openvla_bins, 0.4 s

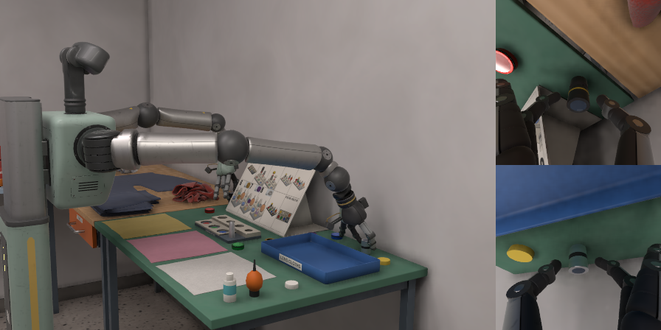R 365 239 1765, 43 84 32, -37 -16 91, 52, tips 0 -36 145, 23 101 131, 0 34 146, -23 101 130. L -66 121 2355, 20 98 7, 42 -15 89, 56, tips 0 38 145, 23 -101 131, 0 -36 147, -23 -101 131. Base. Camera 566, 0 -99 -17

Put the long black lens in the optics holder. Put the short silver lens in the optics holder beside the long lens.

128 129 128 128 128 128 86 128 132 128 128 128 128 128 124 128 128 128 128 128 128 128 128 128 128 94 128 125 128 128 128 128 128 132 128 128 128 128 128 128 128
